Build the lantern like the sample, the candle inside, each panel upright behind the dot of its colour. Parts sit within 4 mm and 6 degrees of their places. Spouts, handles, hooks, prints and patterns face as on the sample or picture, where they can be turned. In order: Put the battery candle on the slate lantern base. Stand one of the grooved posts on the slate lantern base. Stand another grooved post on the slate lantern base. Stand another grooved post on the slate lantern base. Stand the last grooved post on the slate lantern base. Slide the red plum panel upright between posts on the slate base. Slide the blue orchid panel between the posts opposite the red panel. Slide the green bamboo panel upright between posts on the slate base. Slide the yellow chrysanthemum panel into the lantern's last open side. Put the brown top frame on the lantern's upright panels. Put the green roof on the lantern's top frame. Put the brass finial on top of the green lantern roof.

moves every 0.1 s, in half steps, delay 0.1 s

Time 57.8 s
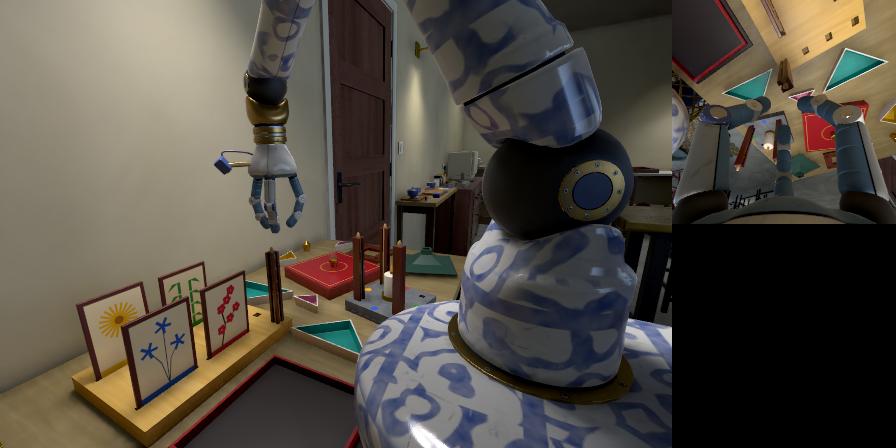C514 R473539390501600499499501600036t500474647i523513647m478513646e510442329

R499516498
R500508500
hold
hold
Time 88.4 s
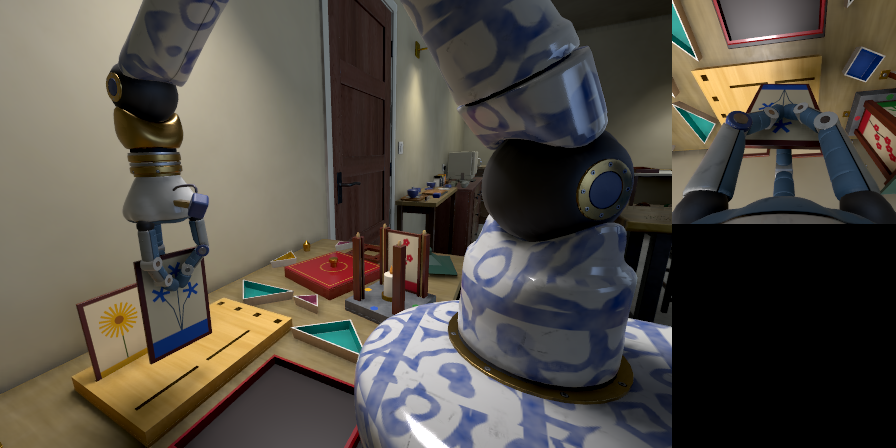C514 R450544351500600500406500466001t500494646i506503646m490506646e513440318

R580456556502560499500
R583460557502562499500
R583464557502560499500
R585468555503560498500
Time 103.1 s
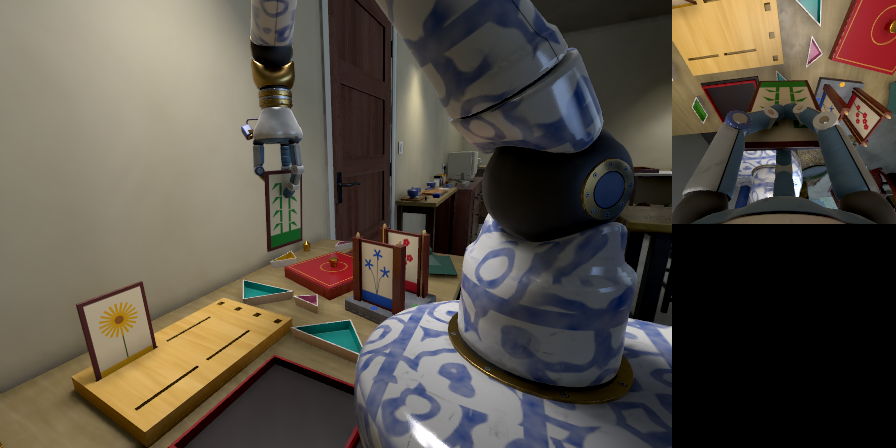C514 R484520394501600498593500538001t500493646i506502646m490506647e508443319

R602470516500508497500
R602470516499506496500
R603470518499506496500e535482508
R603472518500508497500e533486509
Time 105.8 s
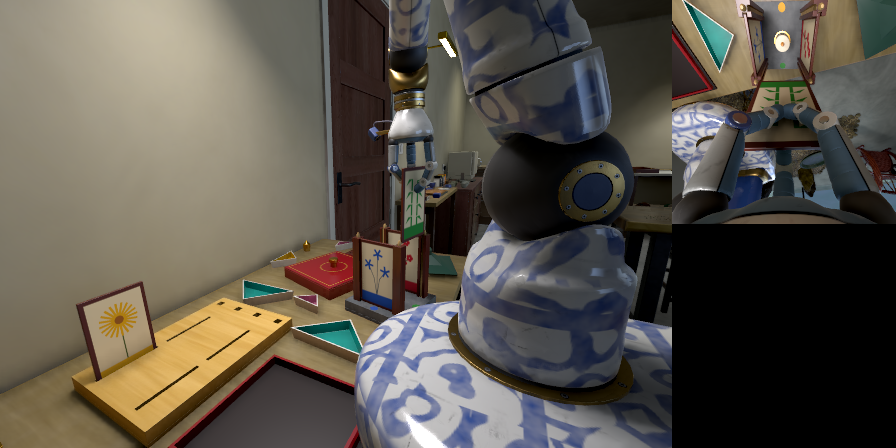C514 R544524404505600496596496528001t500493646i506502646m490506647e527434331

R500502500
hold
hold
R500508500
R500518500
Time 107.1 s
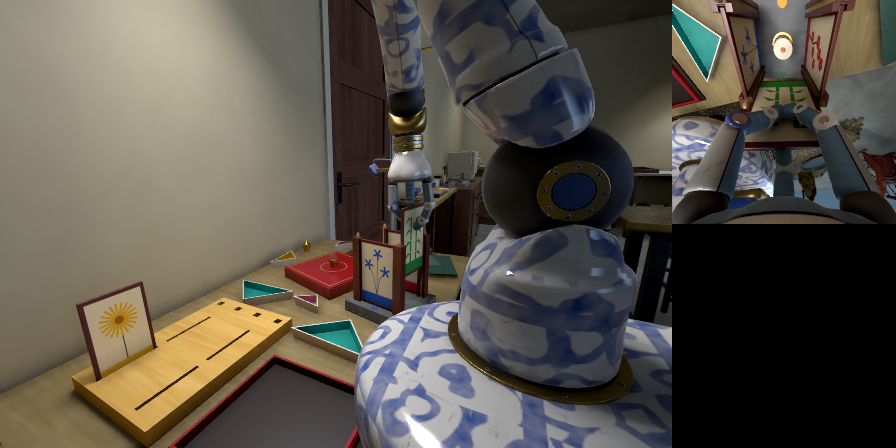C514 R544546404505600496596496528001t500493646i506502646m490506647e520440342

R502562499
R502560499
R500546500
R500530500
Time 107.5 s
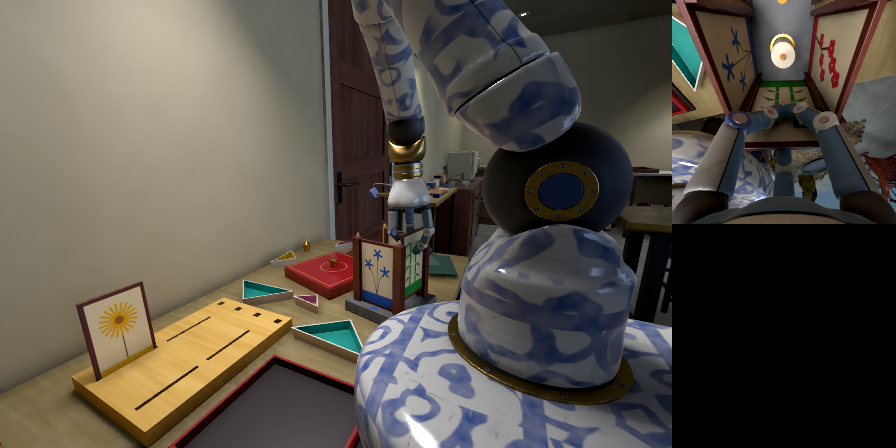C514 R544557404505600496596496528001t500493646i506502646m490506647e517443348

R500516500
R500508500
hold
hold
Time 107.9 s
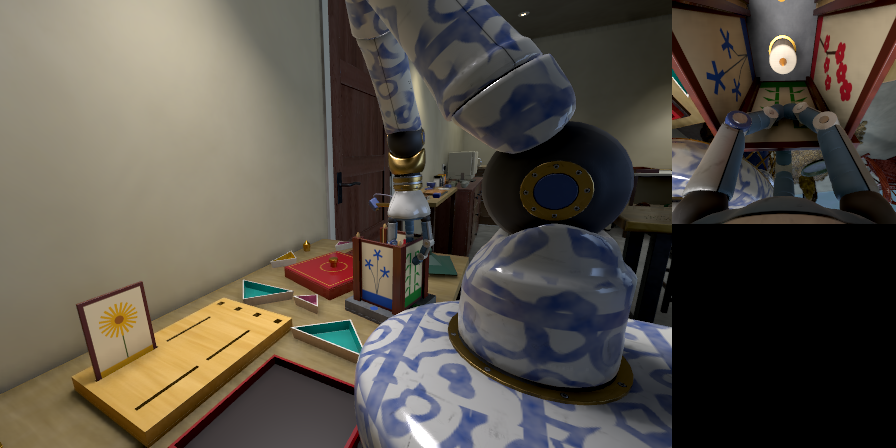C514 R544562404505600497596496528000t500493646i506502646m490506646e516445350

Rt500508496i489494493m512494494
Rt500501500i499500500m501500500
Rt500499500i501500500m499500500
Rt500498500i501501500m499501500
Rt500498499i501501499m499501499
Rt500497500i502501500m498501500
Rt500490500i510506500m493504499
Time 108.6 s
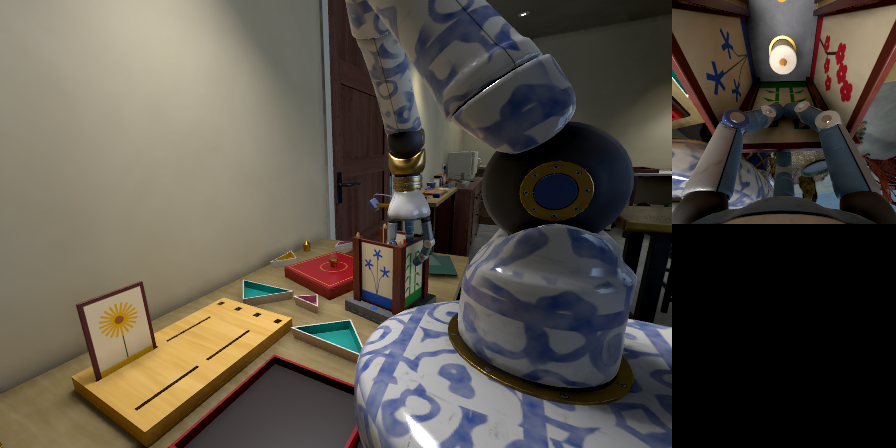C514 R544562404505600497596496528007t500490646i508503646m487507647e516445351

Rt500483501i516511500m488507500
Rt500486500i513509500m490506500
Rt500491500i508505500m496503500
Rt500495500
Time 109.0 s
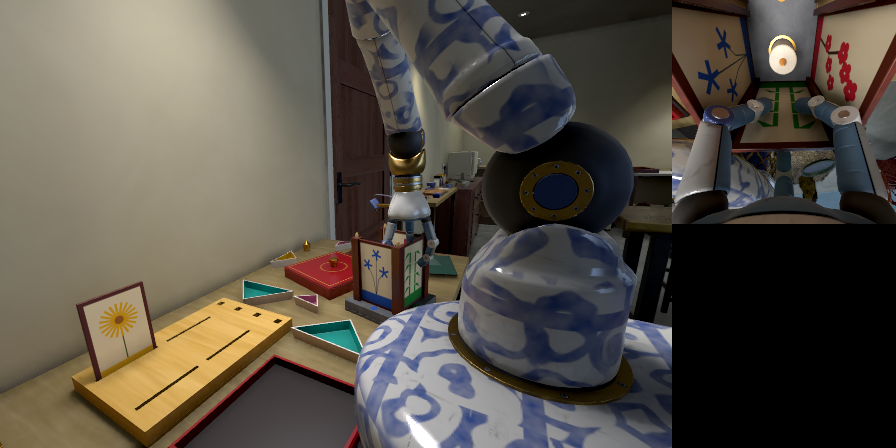C514 R544562404505600497596496528034t500475646i521512646m477513647e516445351

hold
Ri502502500
Ri502502500
Ri502502501
Rt500500501
Ri501501501
R500490500t500501500
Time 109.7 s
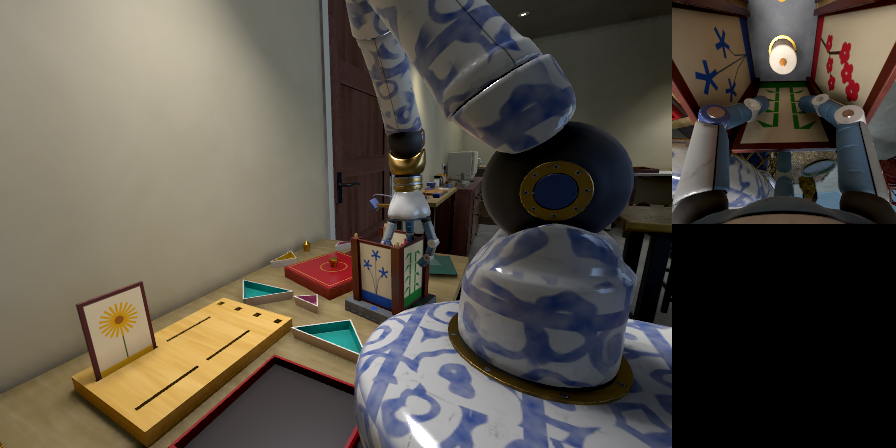C514 R544562404505600497596496528039t500472647i524514647m477513646e516445351

R500476500
R500454500t500501500i499499500
R499432498t500501500
R482424494
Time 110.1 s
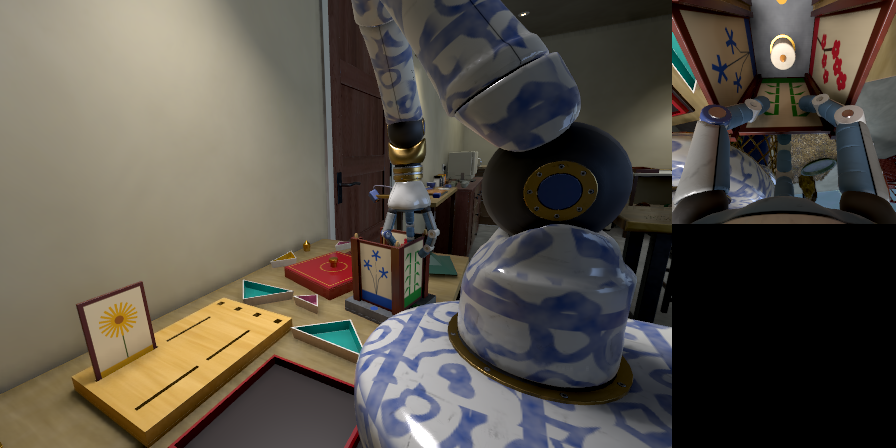C514 R544555404505600497596496528038t500473647i524514647m477513646e518443347

R452430485
R423446477498498501500e499484437
R407466469i499500500
R400482467498496501500
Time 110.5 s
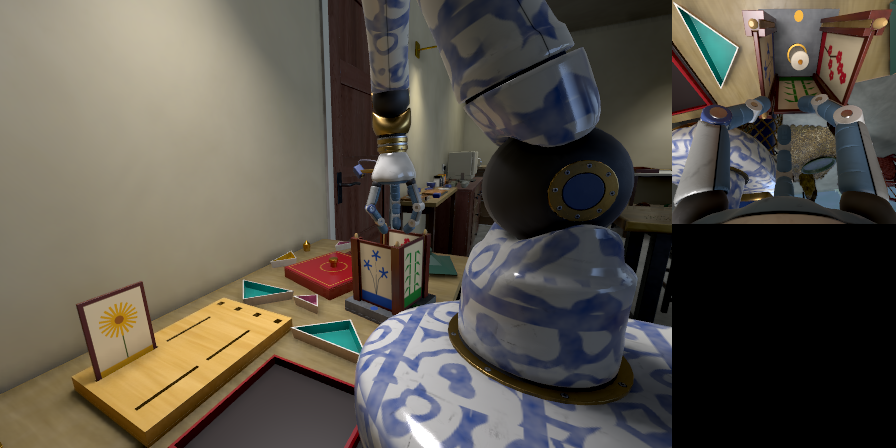C514 R533542400504600497596497529037t500474647i523513647m477513646e521438335

R397492467500494500500
R396496465501494502500
R396496465500494503500
R397496467500492503500
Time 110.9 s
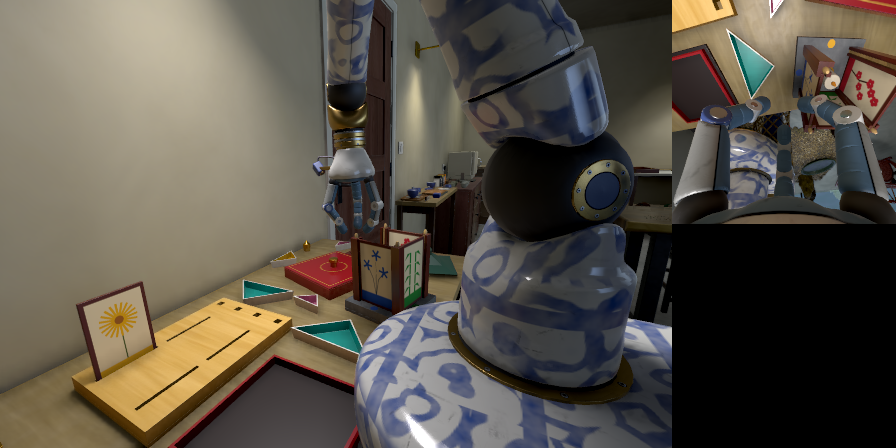C514 R508540392505600498594497533036t500474647i522513647m477513646e516438323

R397496467500492503500
R397496467500494503500
R397496467500494503500
R397496467500494503500
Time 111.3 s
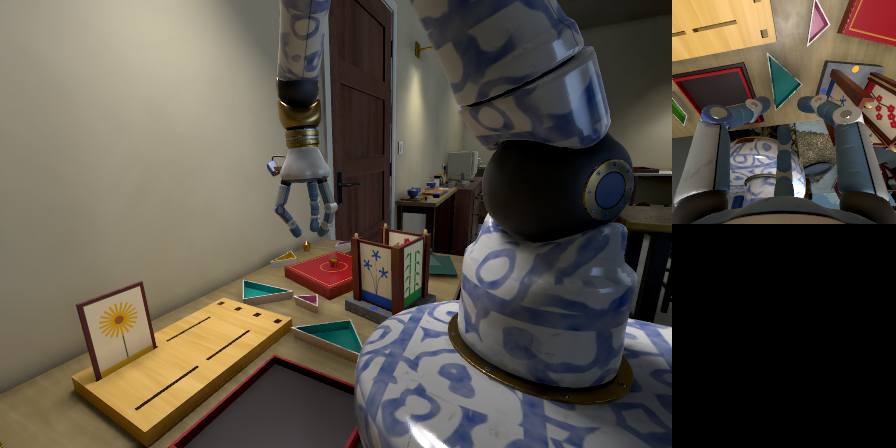C514 R489539386504600498593497537036t500474647i522513647m477513646e511441319

R397496467500494503500
R398496468501492504500
R398496468501492504500
R399496466500494503500
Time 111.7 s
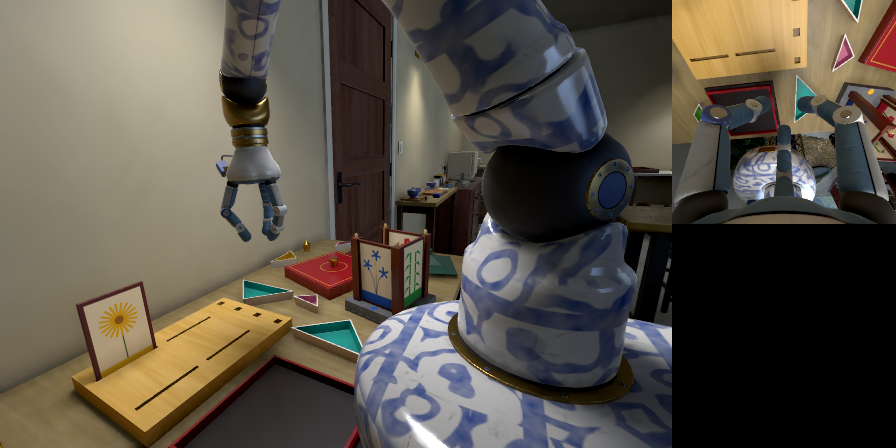C514 R468538379503600499591498542036t500474647i522513647m477513646e504446315

R397496467500494503500e459536487
R397496467500494503500
R397498467501494504500
R398502468501494504500
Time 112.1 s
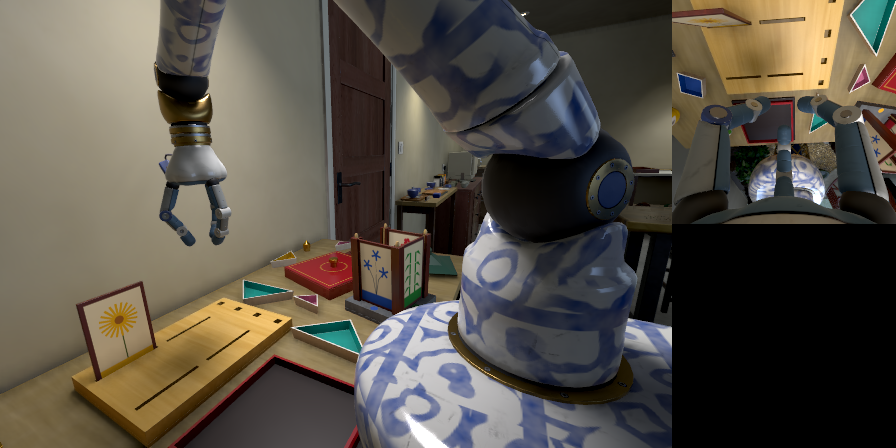C514 R446537372502600499589499546036t500474647i522513647m477513646e496453312

R398504468500494503500
R398512468500494503500
R400524470500494503500
R413540474
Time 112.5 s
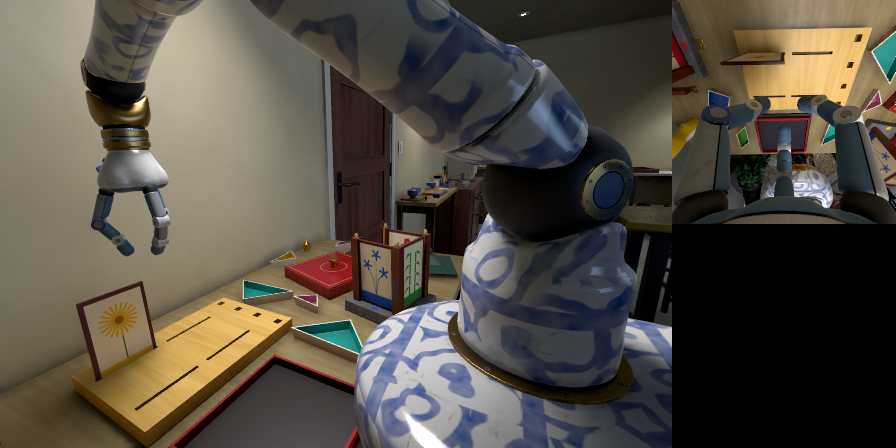C514 R422540364501600500586499550036t500474647i522513647m477513646e484467315

R431556481
R456554489
R479540496
R496522501
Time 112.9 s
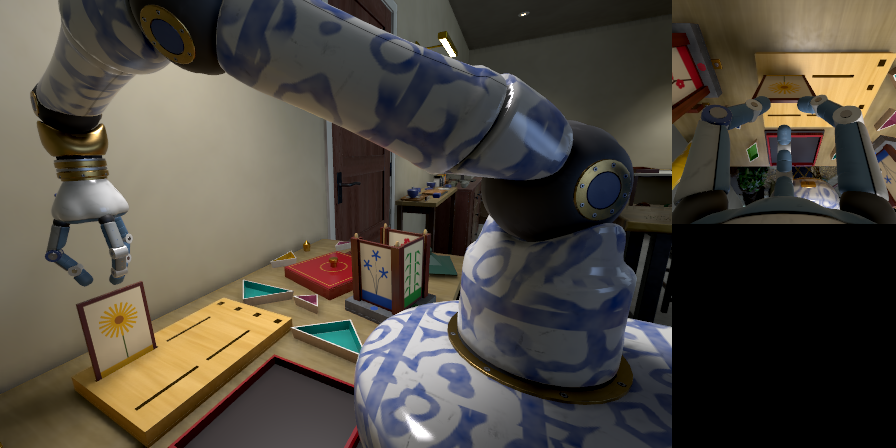C514 R411550361501600500586499551036t500474647i522513647m477513646e478477318

R501512502501500502500
hold
R501502502
hold
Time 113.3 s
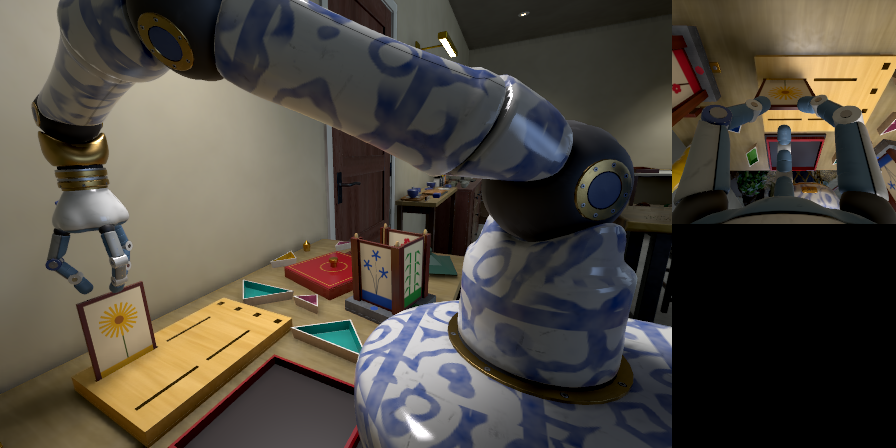C514 R411552361500600500586500551036t500474647i522513647m477513646e478477317

hold
hold
R501512502
R501528502
R500548503e491522495
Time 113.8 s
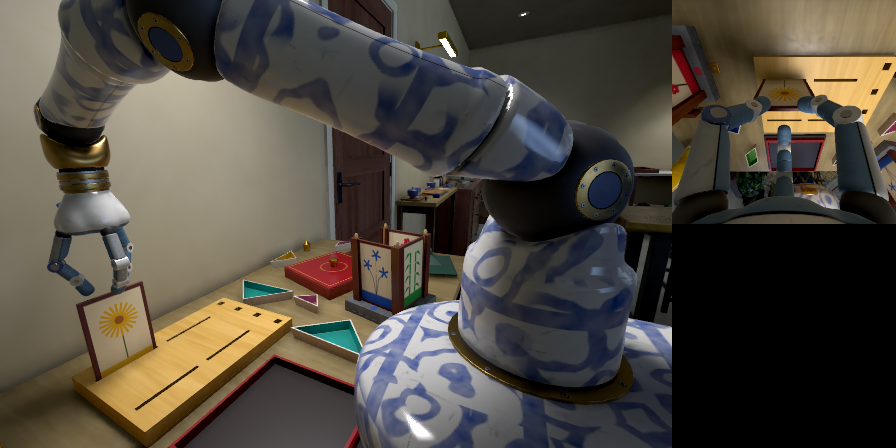C514 R412555361500600500586500551036t500474647i522513647m477513646e478478317

R501560502e489528493
R500552500
R500534500
R501518502
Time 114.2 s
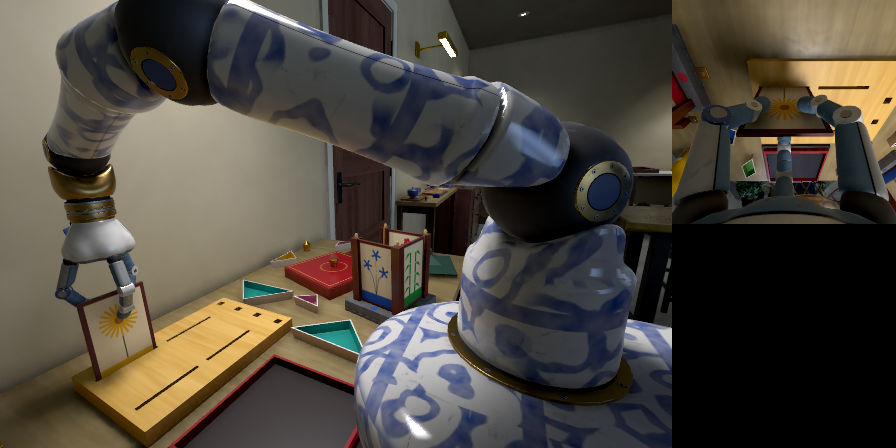C514 R411565362501600500586499551036t500474647i522513647m477513646e476483317

R501508502
R500502500
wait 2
Rt500506500i495497500m504498501
hold
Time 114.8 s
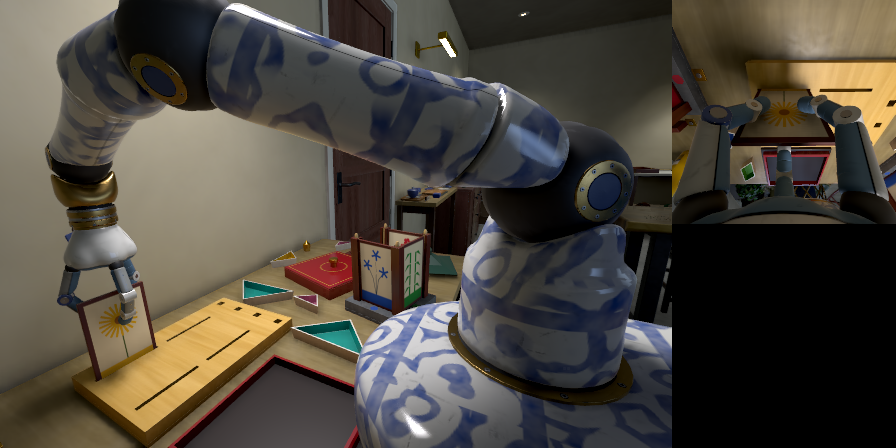C514 R412566362500600500586500551036t500474647i522513647m478513646e476483316

Rt500506500i495497500m504497500
Rt500506500i495497500m505496500
R500500500500498500500t500505500i495497500m505496500
Rt500506500i495497500m505497500
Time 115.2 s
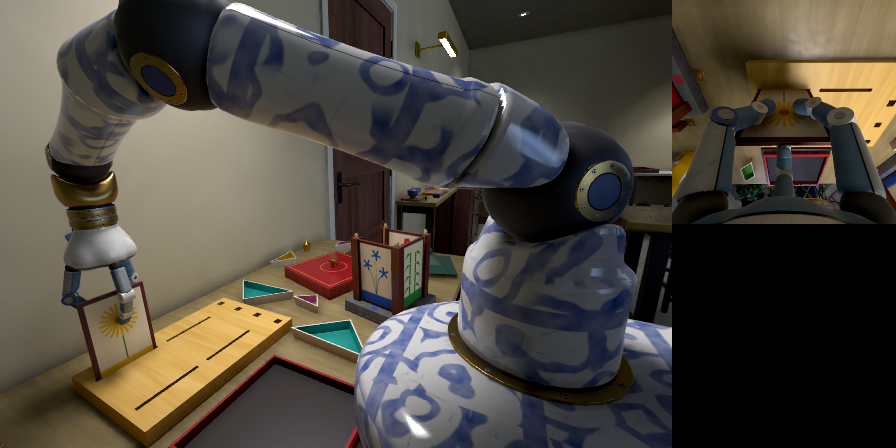C514 R412566362500600500586500551023t500481647i517510647m482510647e476483316

Rt500506499i495496499m506497499
Rt500505499i495496499m506497499
Rt500505500i495497500m505497500
Rt500504500i495498500m501500500
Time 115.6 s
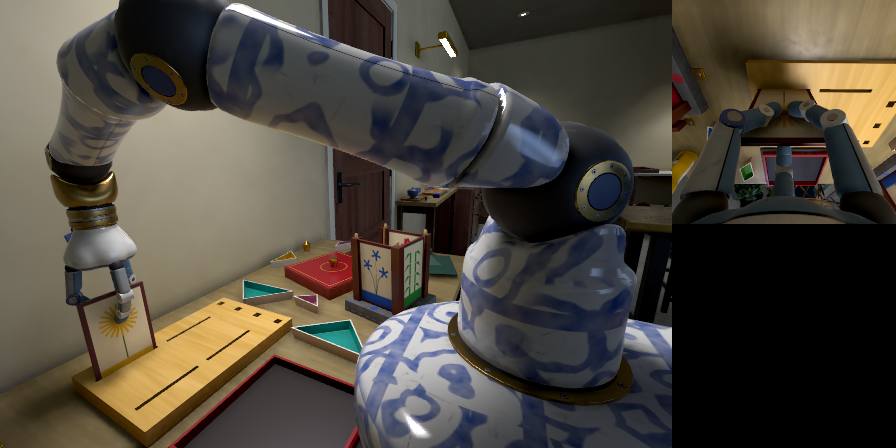C514 R411566362500600500586500551009t500488646i511506647m488507647e476483317

Rt500505500i495498500m500500499
Rt500506499i494497499
Rt500504498i494497497m507496497
Rt500509494i487492491m516491492
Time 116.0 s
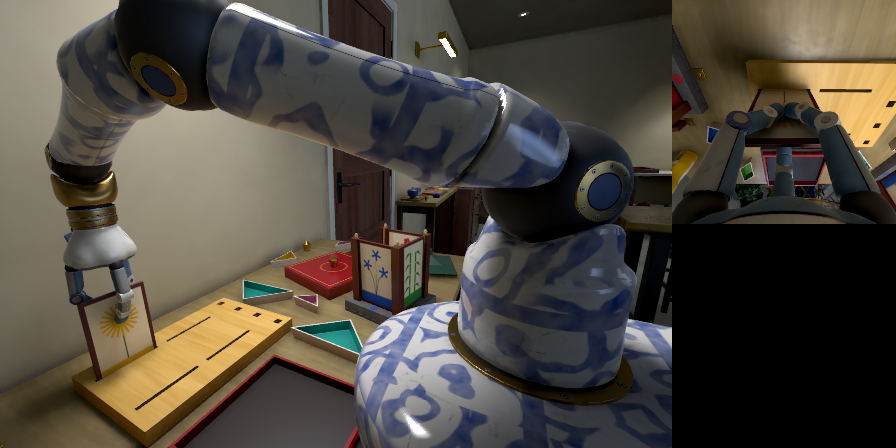C514 R411566362500600500586500551004t500492647i507504648m487507647e476483317

Rt500515490i480488484m523487485
Rt500516490i479488483m523487484
R500490500i480489484
R500472500
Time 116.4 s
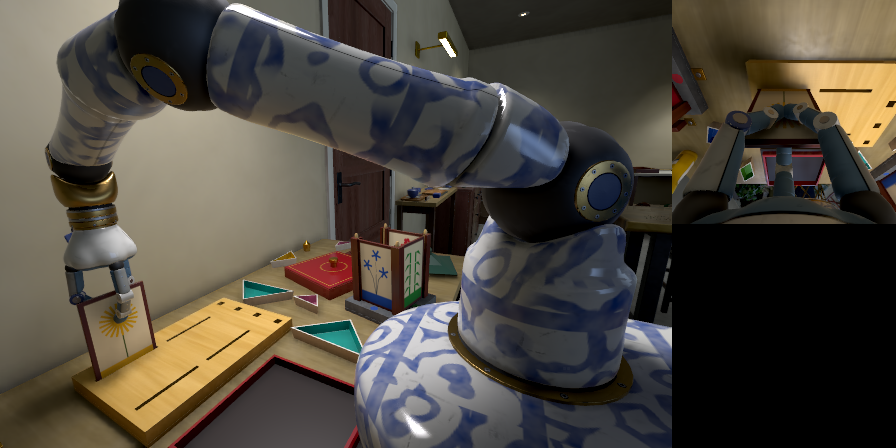C514 R412566362500600500586499551001t500493646i505503646m490506646e476483317

R503450500
R507430502500496500500
R519416511500488500500
R540410522500476500500i480489485
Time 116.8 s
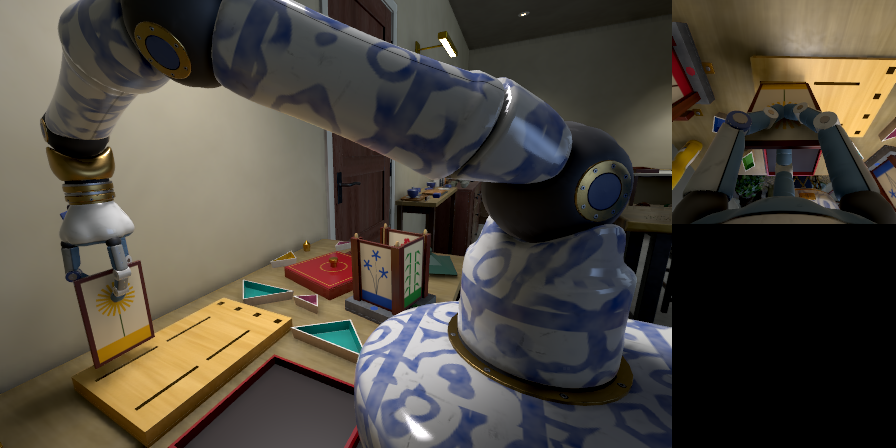C514 R412554362500600500585500553000t500493646i506503646m490506646e478478317

R560414531500460500500
R575426537500446500500e546428500
R582438542502434499500
R587448546502426499500
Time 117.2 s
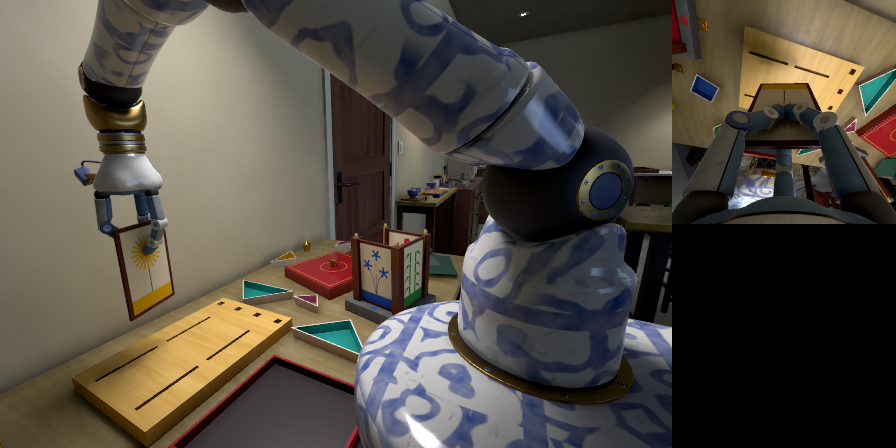C514 R426538369499600500564500577000t500493646i506503646m490506646e486464317

R591454548502422499500
R594460548502420499500
R595466549502420499500
R595470549503422498500
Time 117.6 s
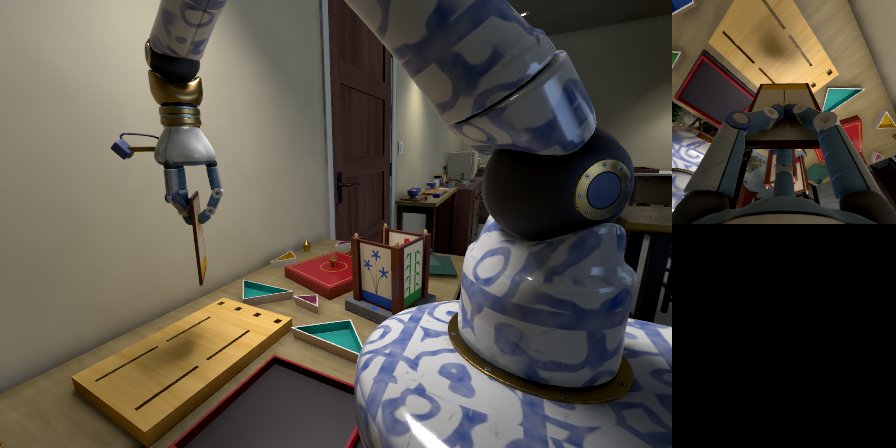C514 R445529378498600501513500599000t500493646i506503646m490506646e499450320

R597472551503422498500
R597474551503422498500
R597474551502422496500e559470522
R597476551502420496500e556476522
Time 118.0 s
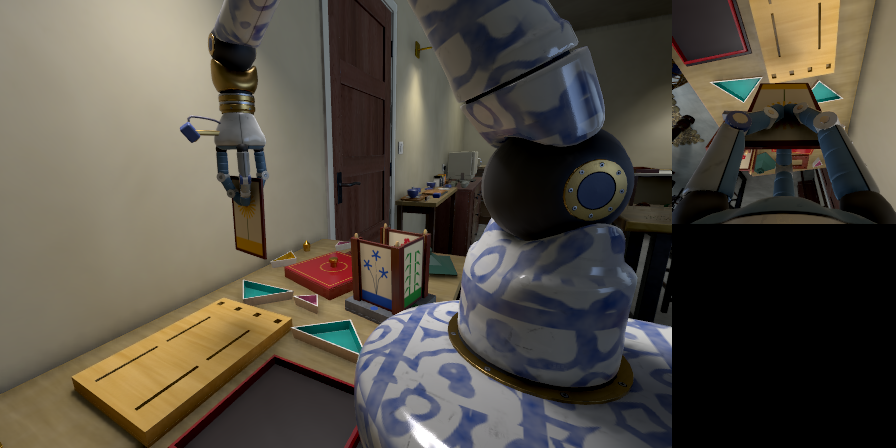C514 R467523390498600502452498588000t500493646i506503646m490506646e516438327

R597476551503420498500e556478522
R597476551503422498500
R597476551503422498500
R595476549503422498500
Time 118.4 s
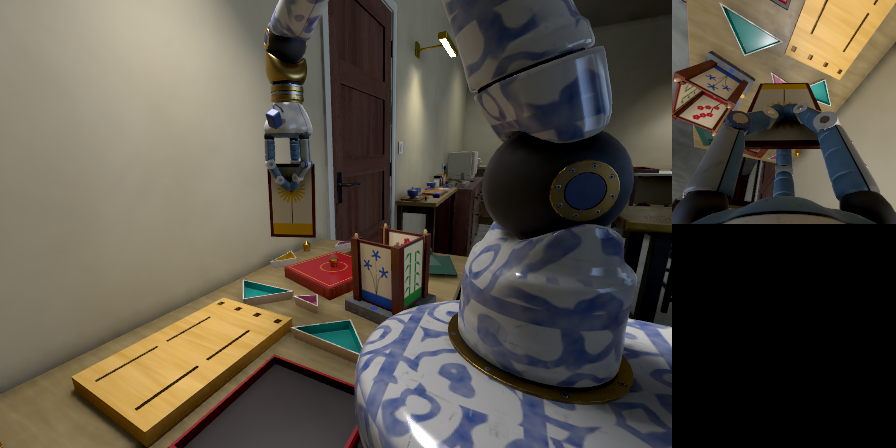C514 R485518399497600502416497553000t500493646i506503646m490506646e526435331

R597476551503424498500
R597476551503426498500
R597478551503432498500
R598482550502442496500
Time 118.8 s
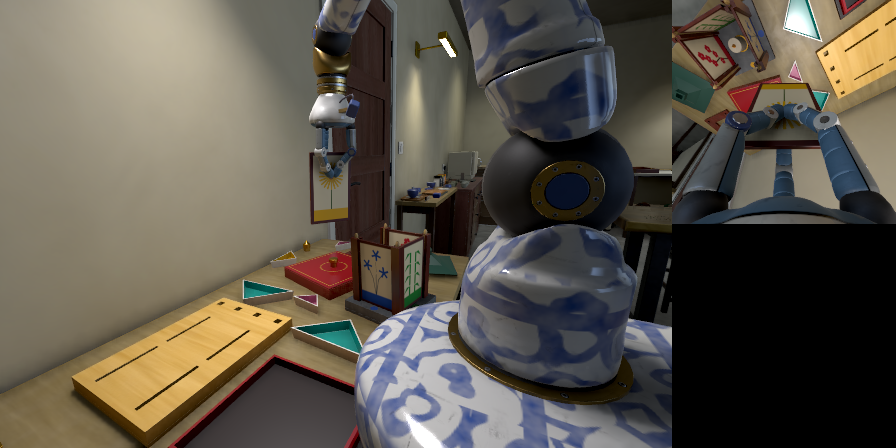C514 R505513410496600502400496502000t500493646i506503646m490506646e535433334

R593494549503458498500
R580516543502474499500
R558528531502486499500
R530528515
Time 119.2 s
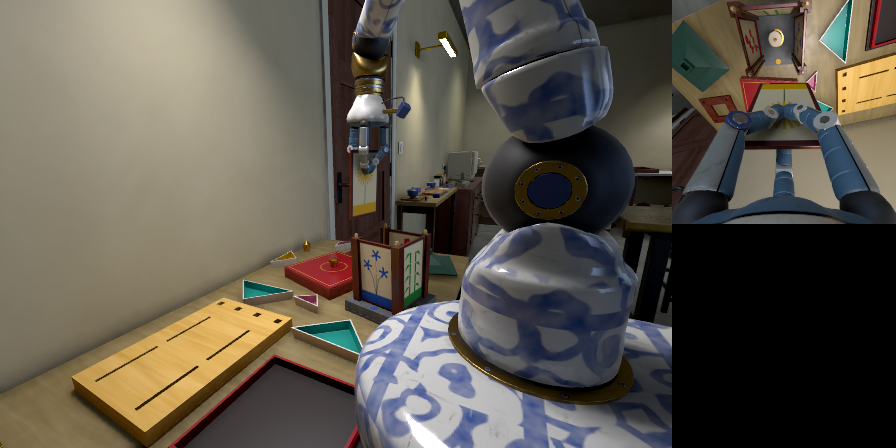C514 R523514419496600502403496475000t500493646i506503646m490506646e537433339

R509520505
R500510500
R500504500
hold
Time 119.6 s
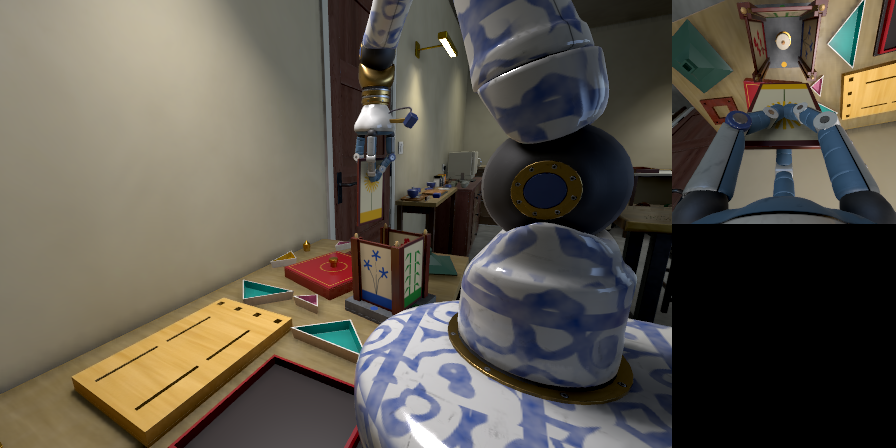C514 R526518421496600503404497474000t500493646i506503646m490506646e536434341

hold
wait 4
R499504498498500497500
R498508497496498495500
R496512498498498494500
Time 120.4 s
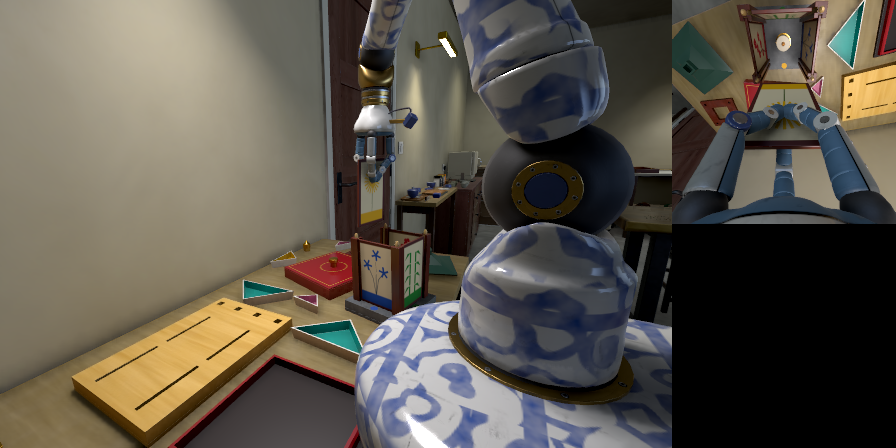C514 R526518420498600502404498474000t500493646i506503646m490506646e536434341

R499516498
R500518500
R500518500
R500516500
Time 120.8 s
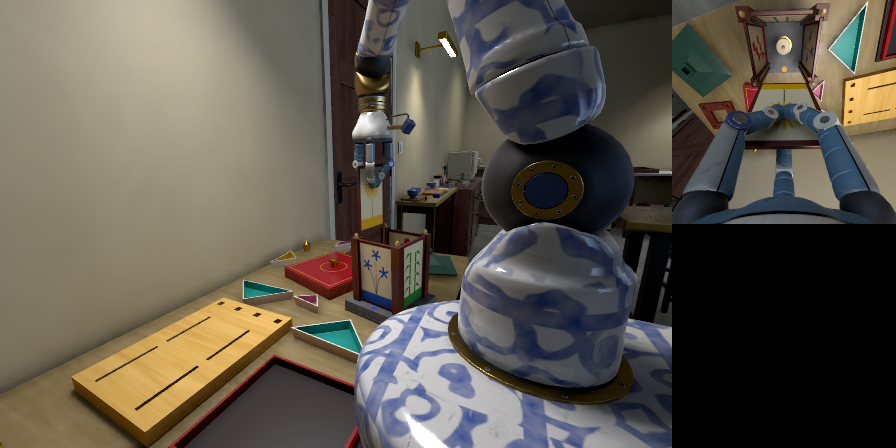C514 R525522420500600501404500473000t500493646i506503646m490506646e534435342

R500512500
R500508500
hold
hold
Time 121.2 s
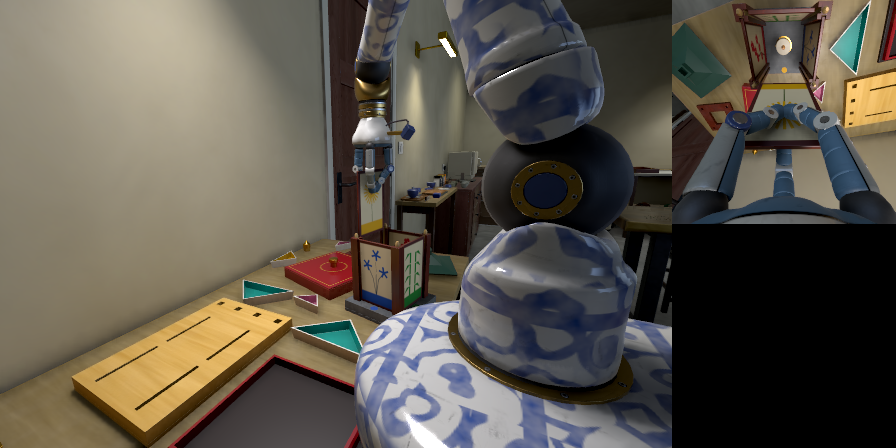C514 R525524420500600501404500473000t500493646i506503646m490506646e534435343

hold
R500506500
R500516500e487506506
R503532500
R500546500
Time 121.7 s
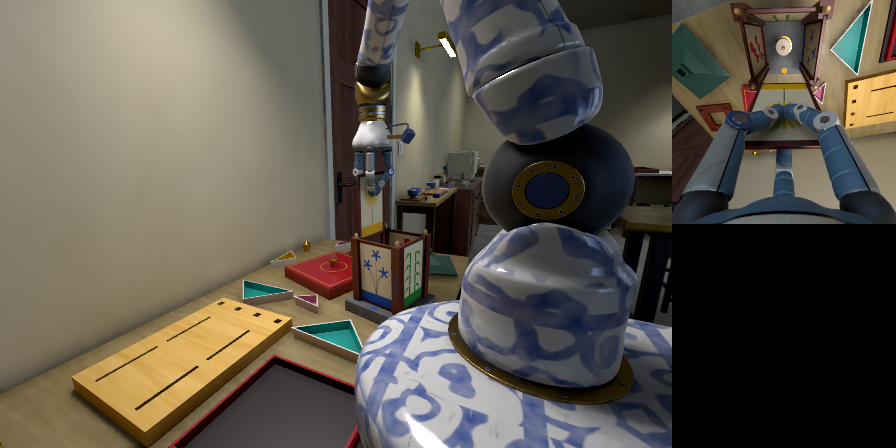C514 R525527420500600501404500473000t500493646i506503646m490506646e533435343

R501556502
R501560502
R500562500498498501500
R502562499
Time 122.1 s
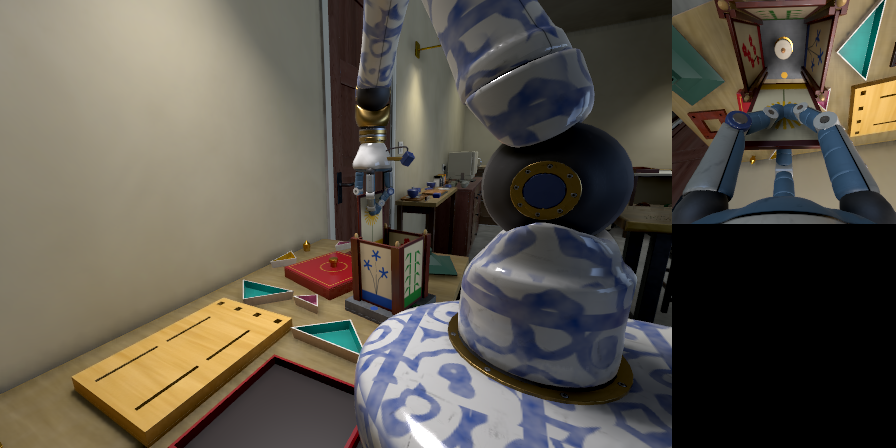C514 R525539420500600501404500473000t500493646i506503646m490506646e529438347

R502562499
R501562502
R500562500
R501560502
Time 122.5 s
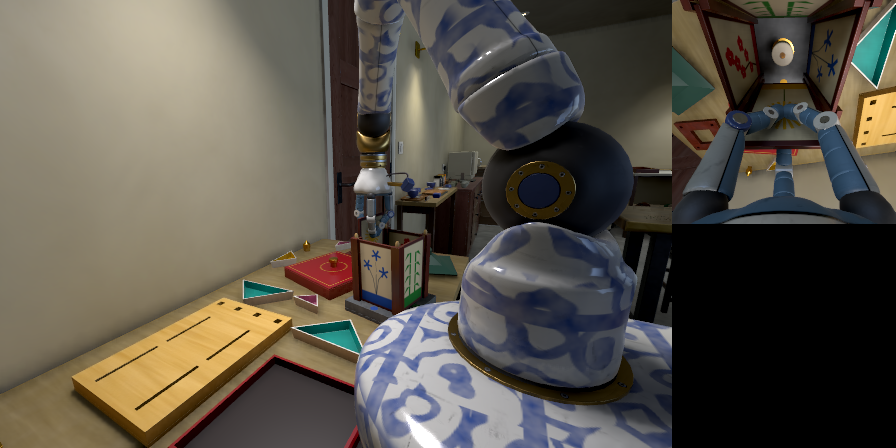C514 R526552420499600501404500472000t500493646i506503646m490506646e526442353

R502546499
R500530500
R500516500
R500508500
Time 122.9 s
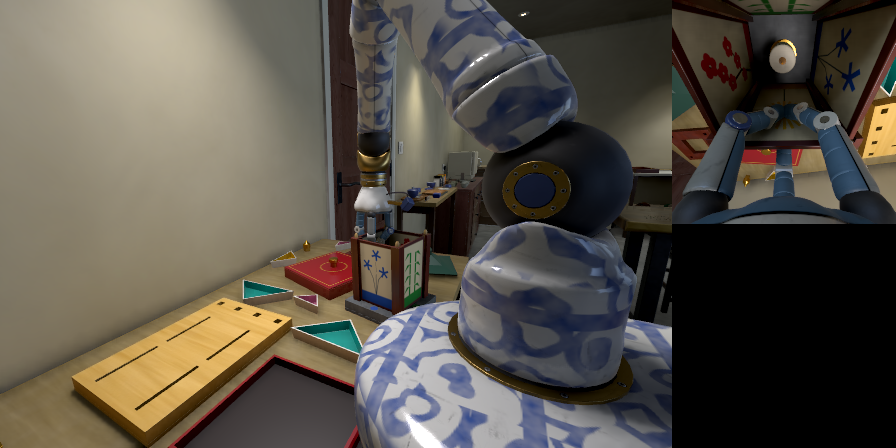C514 R526561420499600501404500472000t500493646i506503646m490506646e523446359

hold
Rm522487485
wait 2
Rt500508496i489494494m512493494
Rt500501500i499500500m501500500
Rt500499500i501500500m499500500
R500502500t500499499i501501499m499501499
Rt500498499i501501499m499501499
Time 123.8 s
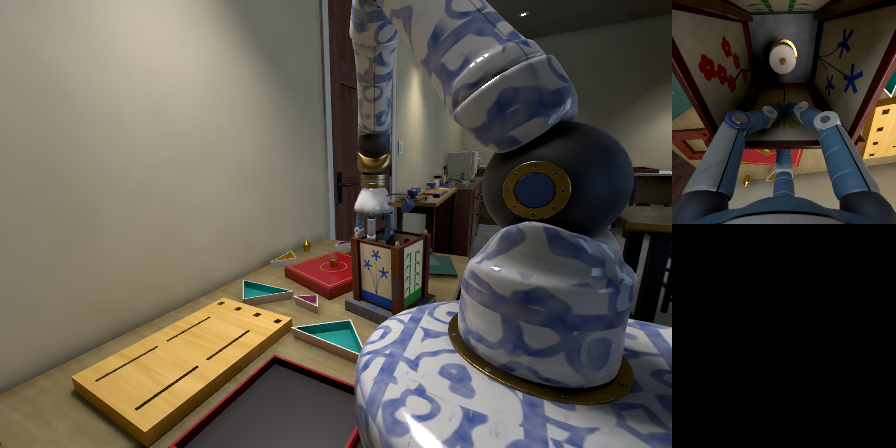C514 R526561420499600501404500472004t500492646i507503647m488507647e523446359

Rt500497500i502502500m498501500
Rt500490500i509506500m493504500
Rt500483500i515510500m488507500
Rt500486501m491506500
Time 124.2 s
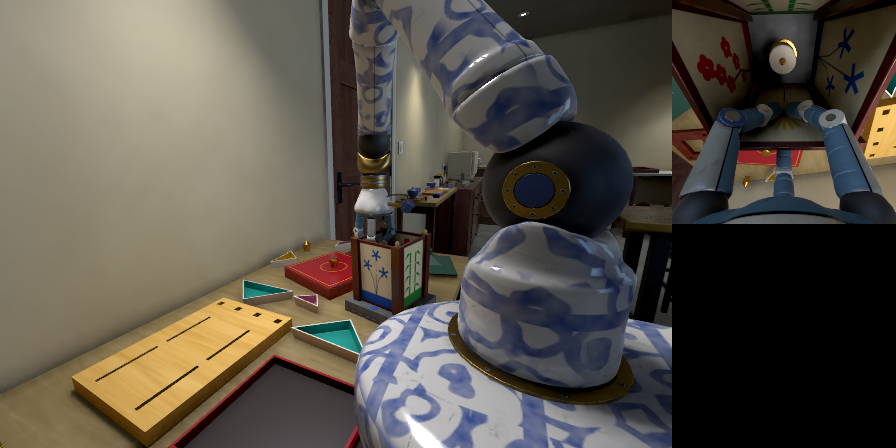C514 R526562420499600501404500472022t500481646i515508646m482510646e523446359

Rt500493501i508505501m496503500
hold
Rt500499500
hold
hold
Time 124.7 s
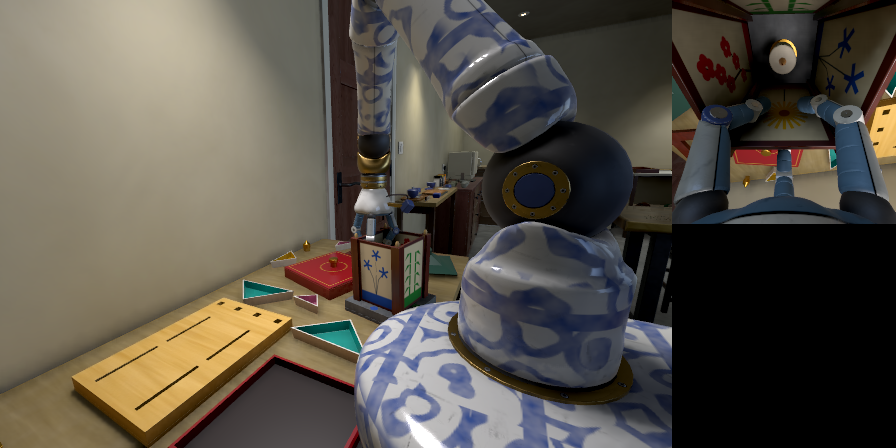C514 R526562420499600501404500472036t500474647i522513647m477514647e523446359

R500486500t500502500i499499500m501499500
R501468502t500505499i494496498m506496498e500490484
R500448500t500511496i486492494m513492494
R500434497500502500500t500516493i479488489m520488490
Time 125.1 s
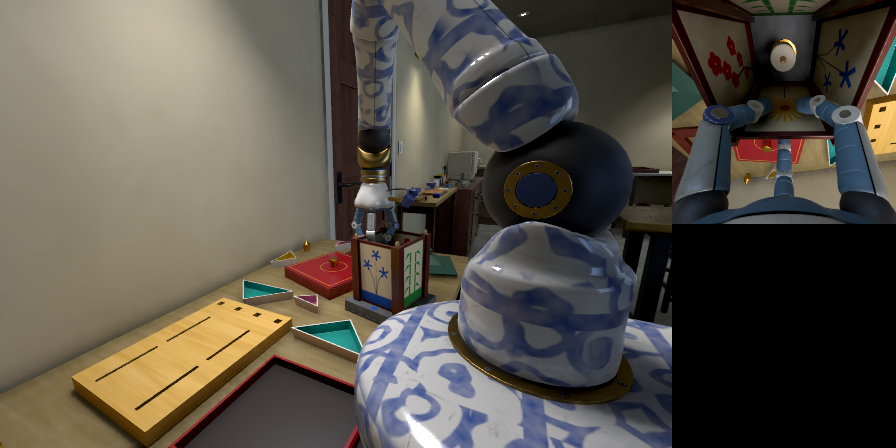C514 R526556420499600501404500472024t500479645i517509645m483510644e524443356

R502426486500518500500t500498501i502501501m498501501
R501426469499536498500t500499501i501501501m499500501
R498448443497550500500t500491504i511508506m491506505
R497476426497554500500i507504504m494504504
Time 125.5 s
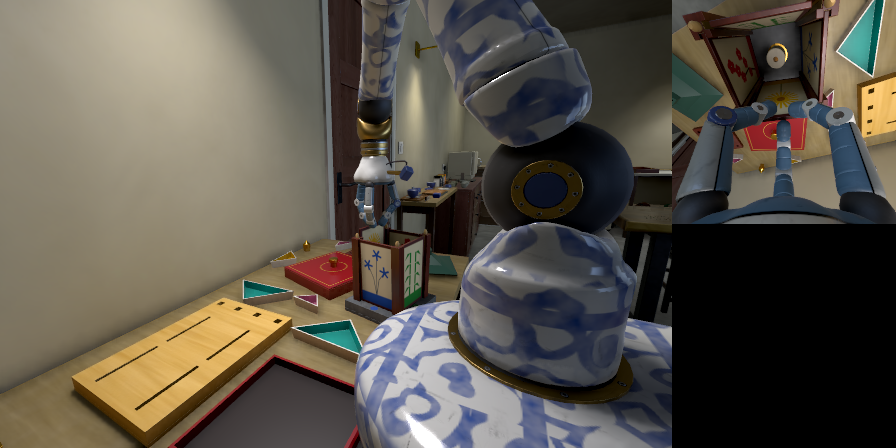C514 R526542416500600501401500489017t500482644i513507643m486508644e527438348

R498516430497548500500t500496502i505503503m495503503
R499546447497538500500m499501501
R500554472497522500500
R500548490
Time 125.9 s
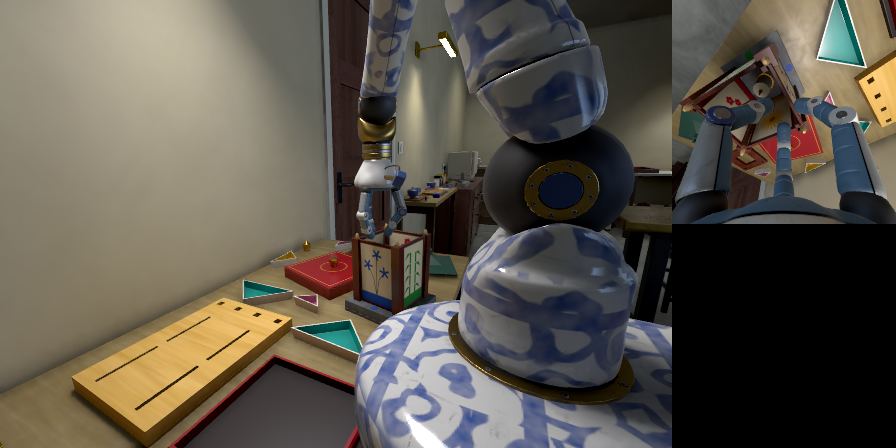C514 R525548403500600499402500522029t500478647i519511647m481511647e530435340

R502532499
R500518500
R502506503
R506500508
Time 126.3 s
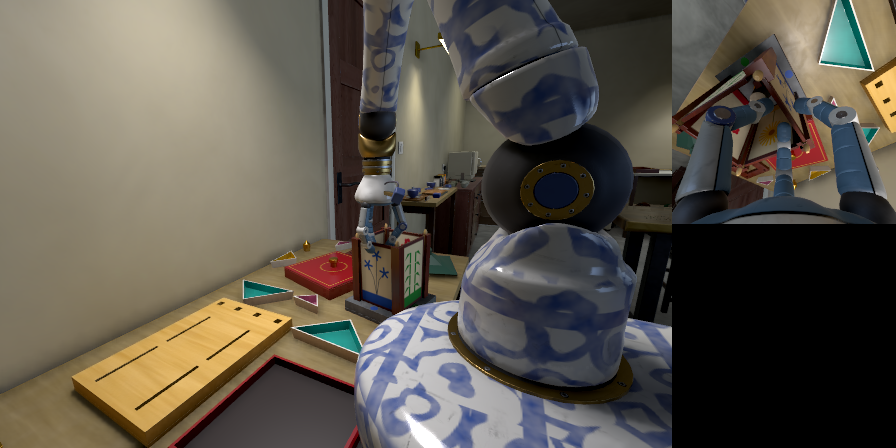C514 R526553402500600499403500522028t500478647i519511647m481511647e528436342

R509500508
R508500507
R507500505
R505498506
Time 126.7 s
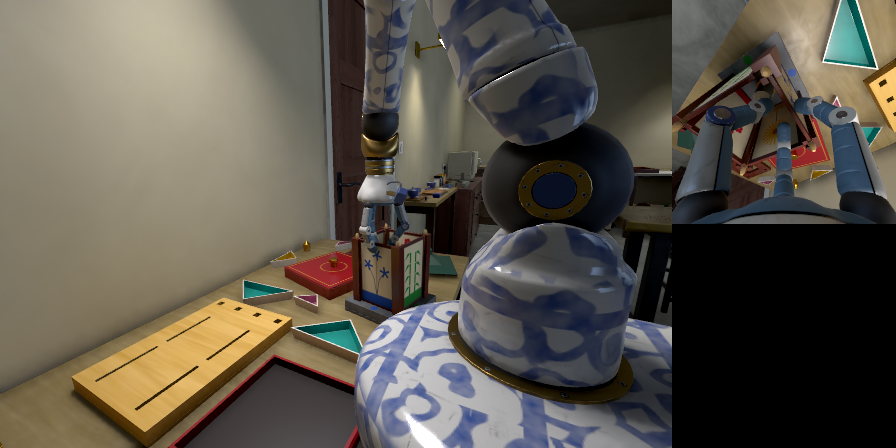C514 R527553404500600499402500522029t500478647i519511647m481511647e528437343

R504500505i500500499
R505500503
hold
Ri499499499
